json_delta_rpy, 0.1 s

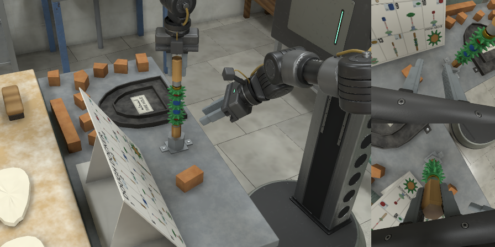R 511 -121 272, 0 0 -100, -84 54 0, 26. L 508 21 213, 56 -53 -64, -69 -72 0, 34. Base. Camera 1104 833 985, -43 -65 -62, -84 54 2

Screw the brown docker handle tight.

{"right": {"grip": 0.40}}
